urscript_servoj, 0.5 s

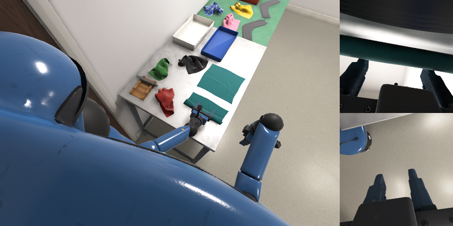R joints -4 6 101 0 -108 -83, 469 -191 101, 0 0 -100, 100 -6 0, 40. L joints -26 -1 73 -76 -21 -96, 574 61 38, 92 -6 -38, 6 100 0, 88. Torso joints 806. Base. Head 30 64. Camera 83 31 861, 38 22 -90, 50 -87 0
servoj([-0.0612, 0.1090, 1.7696, 0.0038, -1.8795, -1.4478]) # right
rq_move(147) # right
servoj([-0.4552, -0.0163, 1.2680, -1.3202, -0.3709, -1.6821]) # left
rq_move(17) # left
set_torso([0.806])
set_base([0.000, 0.000, 0.0000])
set_head([0.5238, 1.1134])

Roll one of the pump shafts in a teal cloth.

servoj([-0.0612, 0.1093, 1.7683, 0.0037, -1.8787, -1.4478]) # right
servoj([-0.4568, -0.0187, 1.2554, -1.3638, -0.3685, -1.6348]) # left
